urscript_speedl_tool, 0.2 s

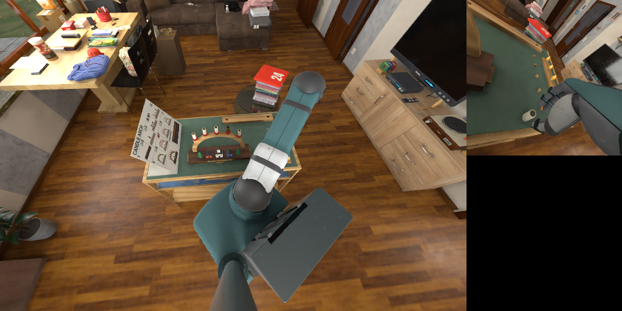R 230 862 450, 0 100 0, 52 0 86, 27, tips 15 26 125, 24 68 125, 6 68 125. Base. Camera 1709, 0 87 50, 100 0 0

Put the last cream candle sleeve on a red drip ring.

speedl(in_tool([0.001, 0.022, 0.050, 0.00, 0.00, 0.00]), a=5)
rq_move(183)
set_thumb([0.000, 0.000, 0.000])
set_index([0.000, 0.000, 0.000])
set_middle([0.000, 0.000, 0.000])
set_base([0.000, 0.000, 0.00])
